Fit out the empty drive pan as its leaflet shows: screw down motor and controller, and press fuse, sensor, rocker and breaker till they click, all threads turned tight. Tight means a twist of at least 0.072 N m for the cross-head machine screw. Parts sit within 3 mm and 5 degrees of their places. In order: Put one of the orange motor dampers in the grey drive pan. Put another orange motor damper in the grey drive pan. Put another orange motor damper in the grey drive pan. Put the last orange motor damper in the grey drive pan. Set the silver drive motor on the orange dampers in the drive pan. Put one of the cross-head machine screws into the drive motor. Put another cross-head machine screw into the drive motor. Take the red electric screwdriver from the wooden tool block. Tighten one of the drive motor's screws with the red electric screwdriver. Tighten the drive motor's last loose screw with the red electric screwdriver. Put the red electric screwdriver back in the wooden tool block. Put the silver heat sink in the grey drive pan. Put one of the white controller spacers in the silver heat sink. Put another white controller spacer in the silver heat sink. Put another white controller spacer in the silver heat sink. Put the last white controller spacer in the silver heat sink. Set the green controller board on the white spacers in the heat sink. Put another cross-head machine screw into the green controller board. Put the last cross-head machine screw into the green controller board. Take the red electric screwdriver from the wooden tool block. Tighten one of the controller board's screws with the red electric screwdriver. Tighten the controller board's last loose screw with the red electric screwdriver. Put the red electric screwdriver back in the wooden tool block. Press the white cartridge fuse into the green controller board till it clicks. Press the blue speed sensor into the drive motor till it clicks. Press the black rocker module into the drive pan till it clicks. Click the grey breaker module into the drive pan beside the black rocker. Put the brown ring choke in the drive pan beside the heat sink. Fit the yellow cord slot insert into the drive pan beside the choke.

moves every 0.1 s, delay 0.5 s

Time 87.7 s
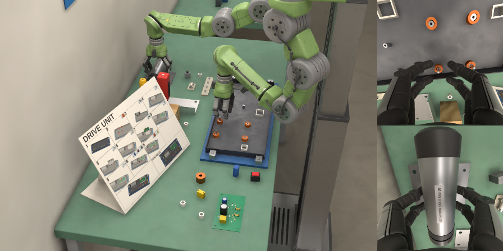C538 R460802746501600500598499480056t518464646i518536646m482536646r482464646e535731725 L528791653500600500468500405027t518522646i518479646m482478646r482522646e584750603

R535469475500497501500 L472503466499482501500
R540480473500496499500 L474506469499483501500
R537484475501496500500 L477508474499486501500
R532490478500497500500 L484508481500490501500
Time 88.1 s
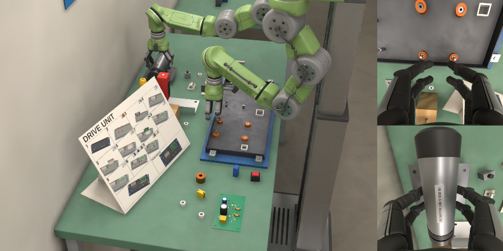C538 R467788743500600500598500481056t518464646i518536646m482536646r482464646e541733723 L515788639501600500494500400027t518522646i518479646m482478646r482522646e583749607

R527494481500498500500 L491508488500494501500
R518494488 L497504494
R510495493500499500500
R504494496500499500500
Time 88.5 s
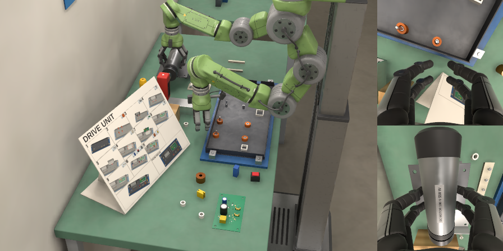C538 R484784732500600500599500486056t518464646i518536646m482536646r482464646e556740717 L504791627501600500517500401027t518522646i518479646m482478646r482522646e577750610

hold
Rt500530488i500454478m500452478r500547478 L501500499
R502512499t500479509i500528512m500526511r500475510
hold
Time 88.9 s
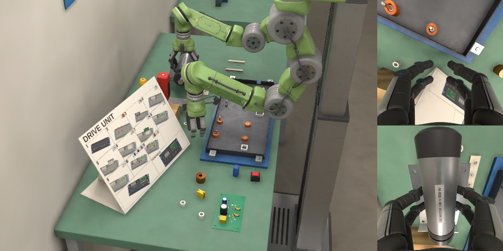C538 R491786728500600500599500488056t518464646i518536646m482536646r482464646e565743714 L502793625500600500521500402027t518522646i518479646m482478646r482522646e576751611

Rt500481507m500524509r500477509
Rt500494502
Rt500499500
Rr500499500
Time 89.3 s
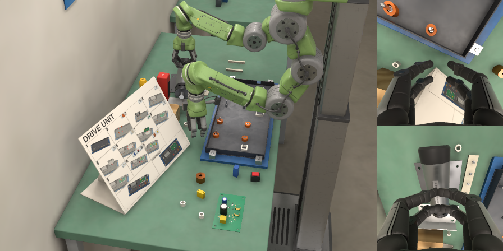C538 R491786727500600500599500488012t518483643i518510641m482512641r482487641e564743714 L503793625500600500521500402027t518522646i518479646m482478646r482522646e576751611

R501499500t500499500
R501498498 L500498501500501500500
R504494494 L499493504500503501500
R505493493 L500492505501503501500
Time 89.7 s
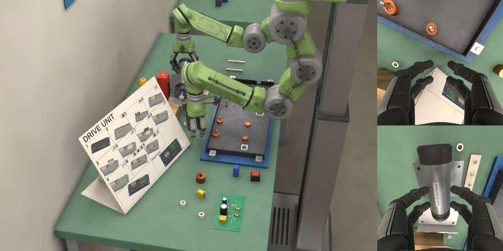C538 R491787728500600500599500488042t518471647i518529646m482529646r482471647e564743714 L503793625500600500521500402027t518522646i518479646m482478646r482522646e576751611

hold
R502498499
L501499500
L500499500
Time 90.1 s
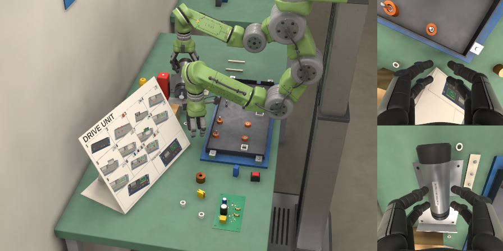C538 R492785726500600500599500488044t518470647i518530646m482530646r482470647e565743713 L502791626499600500518500402027t518522646i518479646m482478646r482522646e575751611

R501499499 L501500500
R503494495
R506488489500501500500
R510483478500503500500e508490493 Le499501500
